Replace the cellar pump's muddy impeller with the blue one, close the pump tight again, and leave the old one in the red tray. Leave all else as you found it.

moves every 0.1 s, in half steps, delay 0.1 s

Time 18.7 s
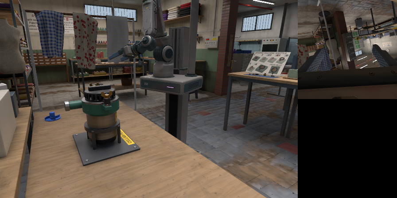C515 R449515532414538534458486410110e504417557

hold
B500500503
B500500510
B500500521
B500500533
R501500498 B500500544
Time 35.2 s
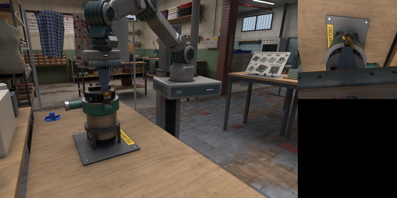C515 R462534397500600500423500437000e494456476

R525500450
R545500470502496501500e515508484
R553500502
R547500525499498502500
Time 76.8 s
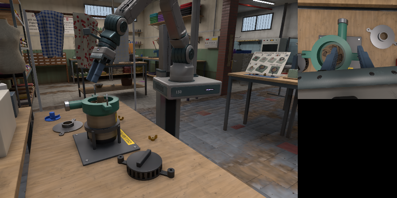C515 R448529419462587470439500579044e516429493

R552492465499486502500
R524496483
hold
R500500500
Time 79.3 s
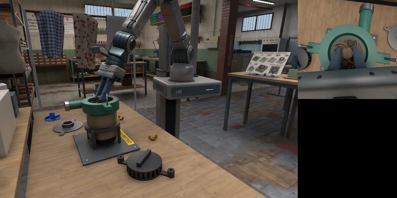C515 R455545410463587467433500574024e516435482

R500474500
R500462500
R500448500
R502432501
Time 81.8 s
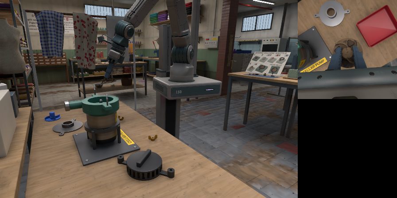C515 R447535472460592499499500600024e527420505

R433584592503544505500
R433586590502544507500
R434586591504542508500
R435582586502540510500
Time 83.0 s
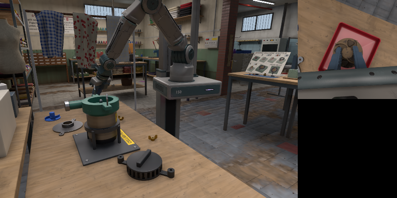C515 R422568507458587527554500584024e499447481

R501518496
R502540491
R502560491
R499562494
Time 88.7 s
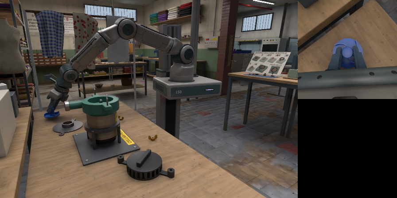C515 R371577475448585504508500600024e470475494

hold
hold
hold
R511486493500496500500
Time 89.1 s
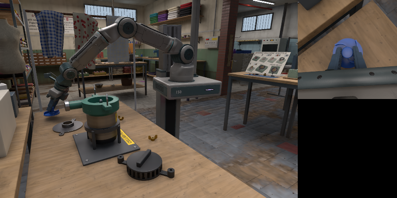C515 R371576475448585504508500600024e470474494

R524470483500494500500
R542442467501488498500
R558424454501484496500
R567410446501480496500
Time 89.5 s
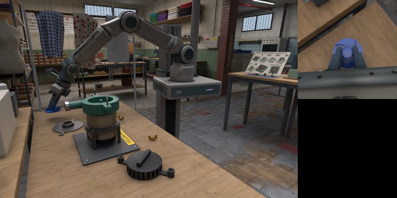C515 R377568471448585501502500600024e473467493

R572404443501478496500e552412519
R573402441500478497500
R575402442500478497500
R575404442500478497500
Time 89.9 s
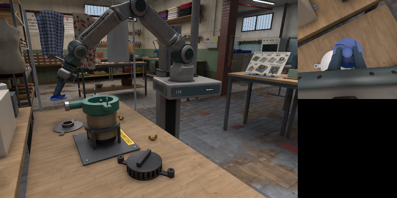C515 R394547458450586493484500599024e487446497

R573404441500478497500
R573406441500476497500
R576412438500476497500
R583430433498478499500
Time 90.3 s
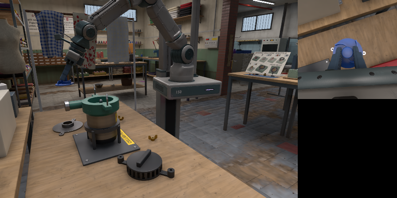C515 R407530448453587486470500595024e496437500

R590452427500478500500
R597476422499478502500
R604492417499478502500
R606504416499478502500
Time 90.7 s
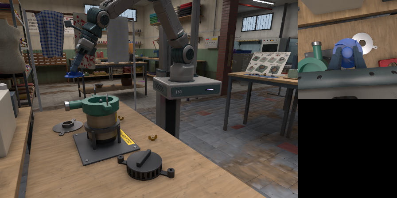C515 R426521433455587478456500590024e506429501

R605510418499476502500e535492482
R600522421499478502500e528498479
R589530428499480502500
R568530445499484502500
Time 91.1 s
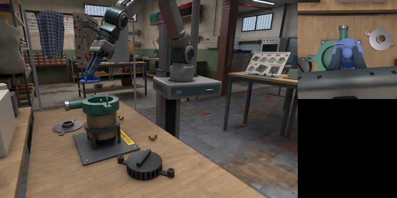C515 R447524417458586470442500582024e514428496

R545522464499490502500
R520512485
R508504496500498500500
hold
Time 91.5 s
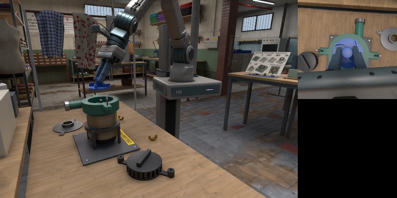C515 R455528410459585467438500578024e517429492

hold
R500500500
R498508499
R498522499499500502500
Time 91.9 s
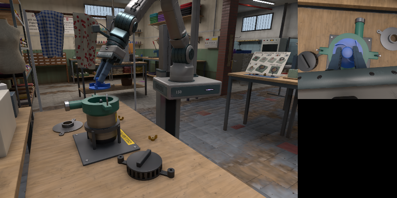C515 R455528410459585467437500578024e517429492

R500538500
R502550501
R500550500
R500540500
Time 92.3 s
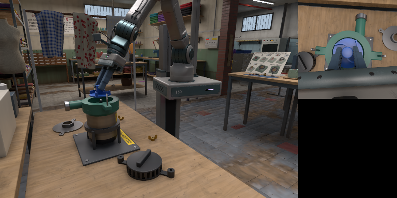C515 R455536411459585467437500578024e517431488

R500526500
R502516501
R500510500
hold
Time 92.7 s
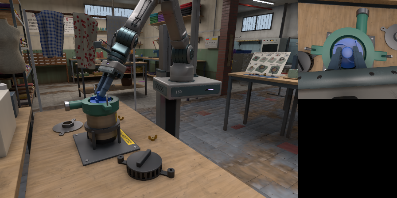C515 R455541410459585467437500578024e517433484

hold
hold
R498512499
R498520499
R497528497
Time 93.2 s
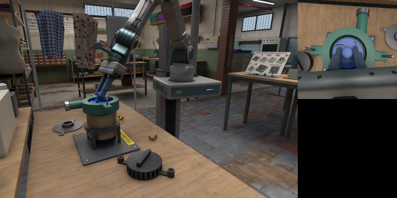C515 R455542410459585467437500578024e517433484

R497530497
R495532496
R495530496500500500500
hold
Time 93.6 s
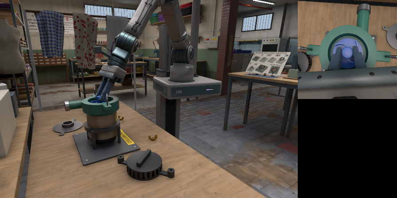C515 R455545410459585466437500578024e517435481

hold
R498514499
R500502500500500500500
R500498500
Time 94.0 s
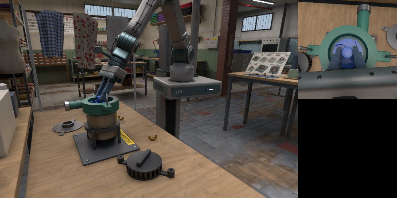C515 R455545410458584466437500578024e518435481

hold
hold
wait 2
R500498500500500500520
hold
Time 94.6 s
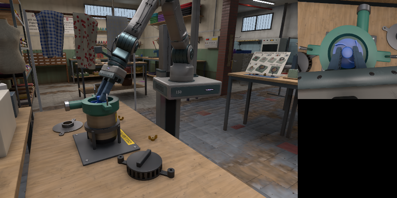C515 R455545410458584466437500578024e518435481

hold
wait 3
R500490500
R499476502
R492452507500502500500
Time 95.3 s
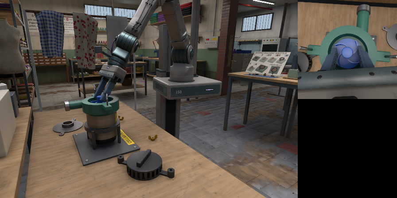C515 R455544410458584466437500578044e518435482

R482438516501506498500
R461434533500512497500
R437444552501518496530
R416466568503524497500
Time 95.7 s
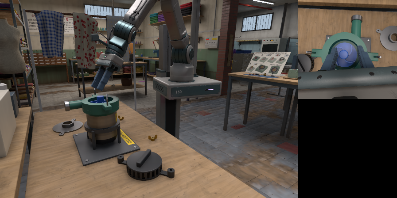C515 R451533413457585468440501580044e517430489

R406490578503526497500e460504527
R408526575503528497500
R416554568501528498500
R429584559501528498500
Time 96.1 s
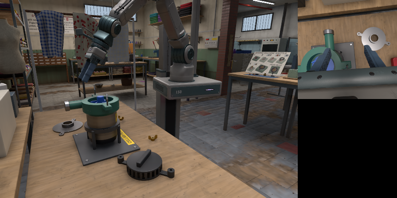C515 R433530428455586477455501590074e509431495

R437600552500526500500
R438608551502526501500
R440610549502526501500
R444606547500526503500
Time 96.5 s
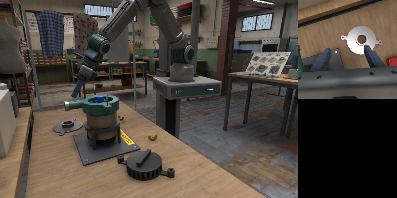C515 R418552440452587488476500597074e499445484

R448596545500524503500
R459574534500518503500
R472548521499512502500
R487522510499506502500
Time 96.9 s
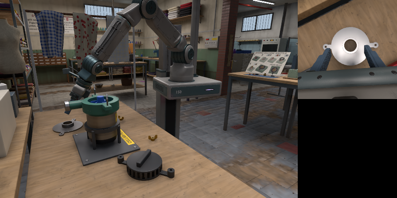C515 R409569448450586495489500599074e494455477

hold
hold
hold
R496518499
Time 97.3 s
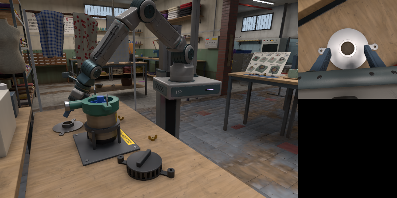C515 R407572449449586496492500600074e493458476

R491538498
R487558497
R487558497
R490548500
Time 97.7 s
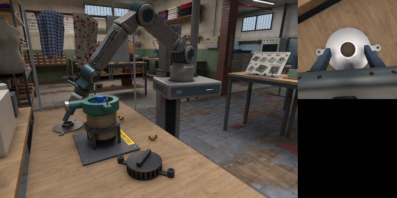C515 R405578448449586496492500600074e490463474

R493530499
R496514499
hold
hold
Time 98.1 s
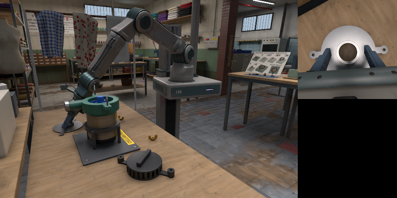C515 R404586448449586496492500600074e488469472

R500498500500500500460
R500498500500500500460
R500498500500500500460
R500500500500500500460
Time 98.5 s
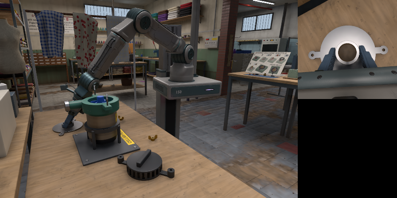C515 R404586448449586496492500600051e488469472

R500498500500500500490
R500488500500500500490
R500476500500500500490
R500468500
R502468501
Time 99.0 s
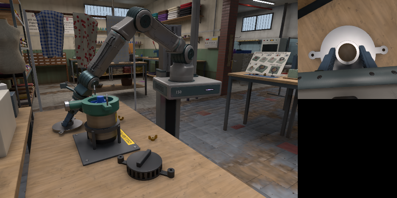C515 R404583448449586496492500600052e488468473

R500478500
hold
R500498500
hold
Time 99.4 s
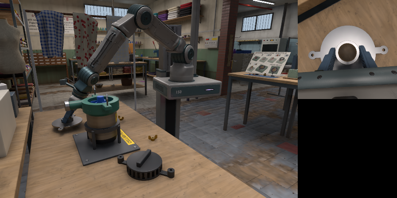C515 R404580448449586496492500600052e489465474

hold
R505480497500498500500
R511460493500496500500
R519424487500490500500e514442534
R525400482501488498500
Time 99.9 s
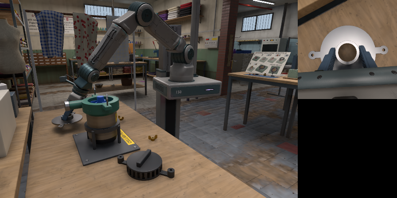C515 R405575447449586495490500600052e490462475

R528376479501486498500
R530372478500484497500
R532370477498484499500
R533372475500484500500
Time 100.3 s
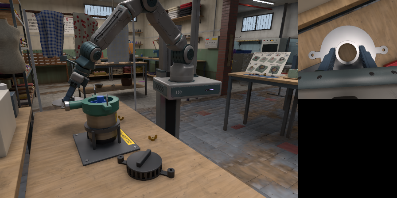C515 R411550443451587490479500598052e495446486

R542384467500484500500
R553404460500484500500
R571440447500484500500
R591470432500482500500
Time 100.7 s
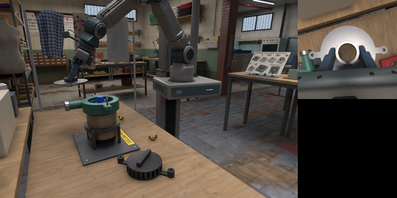C515 R420529436452586484469500595052e504434495

R604494422500484500500e544484484
R607500419500484500500
R604502422499484502500
R599502426499484502500
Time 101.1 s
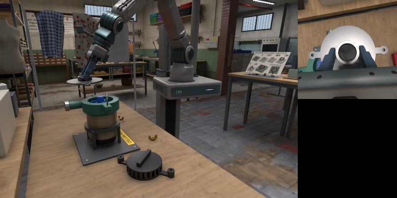C515 R441527421454586479458500591052e513430493

R577502444499488502500
R550502463
R523500485498496499500
hold
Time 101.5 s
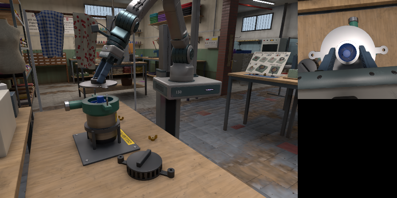C515 R455528411455586475452500588052e520430488

hold
hold
hold
R500506500
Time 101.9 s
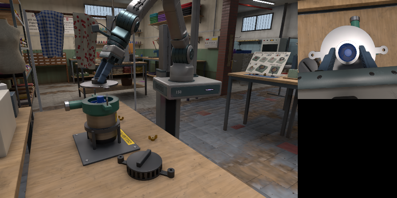C515 R455528411456586475451500587052e520429488

R500516500500500503500
R500522500
R503522500
R500516500
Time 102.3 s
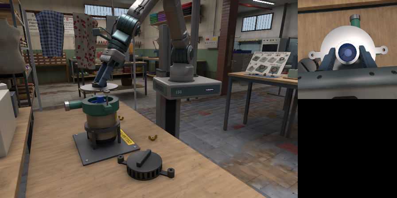C515 R455531411455586475451500587052e521430487

R500512500
R500506500
hold
hold
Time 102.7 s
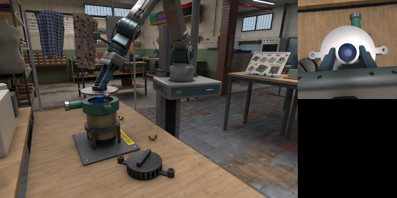C515 R455534411455586475451500587052e520431485

R500512500
R500524500
R500532500
R503530500
R502524501
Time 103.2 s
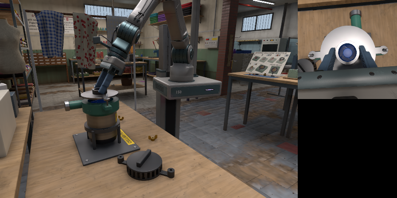C515 R455538411455586475451500587052e520433483

R500518500
R500508500
hold
hold
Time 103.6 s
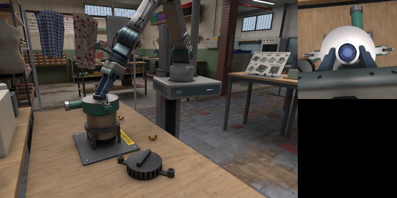C515 R455542411455585475451500587052e520435480

hold
hold
R500500500502500501522
hold
hold
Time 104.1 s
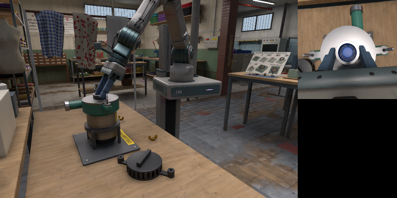C515 R455542411455585474451500587056e521435480

hold
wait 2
R500490500
R501474498
R510450490501496498500
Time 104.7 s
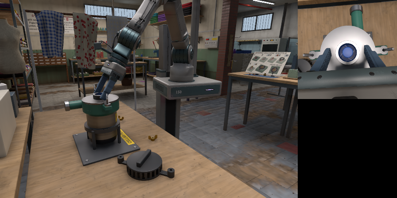C515 R455542411454585475451499587074e521435480

R525436479500492497500
R551436456503482497500
R573450436503474497466e506490512
R588482420503470497500e503504493
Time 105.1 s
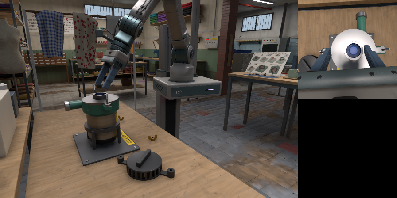C515 R460530406457586473446500584074e522431486

R591516417501468498500
R586556423501466498500
R577586431500466500500
R566606440498466499500
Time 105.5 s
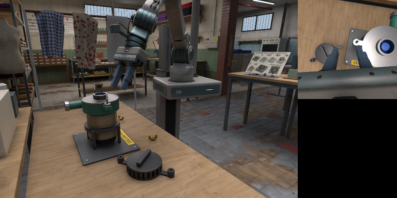C515 R478532390465587465428499570040e523433481

R564612444498466499500
R561610447497468500500
R556602450496470502500
R544580461496478502500
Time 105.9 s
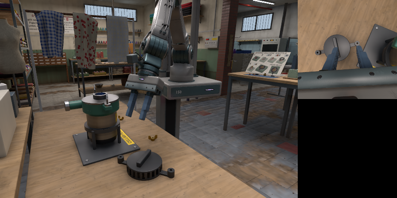C515 R492556378475587457413500549040e523448465

R527552476499484502500
R514524489
hold
hold
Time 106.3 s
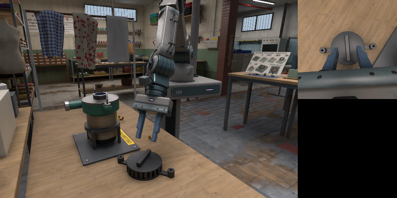C515 R498566373479586454409500541040e524453461

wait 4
R499498502
hold
hold
hold
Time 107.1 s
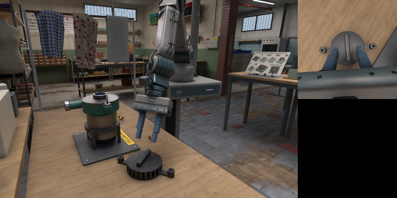C515 R498566373479586454409500541040e524453461

R498520496
R498538490
R497556487
R497556485
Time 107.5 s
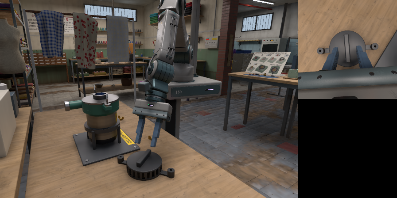C515 R497571372479586454409500541040e524455459

R496548489
R495532491
R498514496
hold
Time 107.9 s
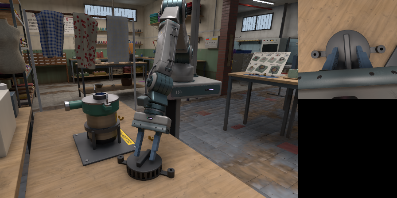C515 R496579370479586454409500541040e525463454

hold
R500500500500500500460
hold
hold
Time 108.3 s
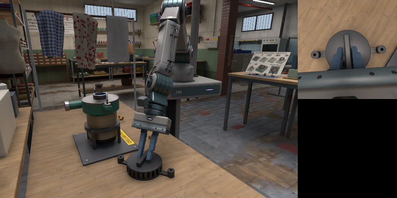C515 R496579370479586454409500541013e525463454

hold
R502498501
R502488501
R500476500
R500470500
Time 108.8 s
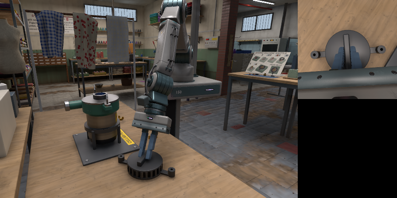C515 R497578370479586454409500541013e525463454

R500470500
R499482502
R499492502
hold
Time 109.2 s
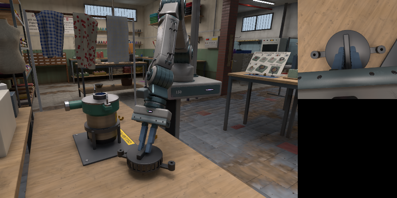C515 R496573370479586454409500541013e524459456

R501498498
hold
R499490502
R497474503500504500500
R494442508501510498500e493464525
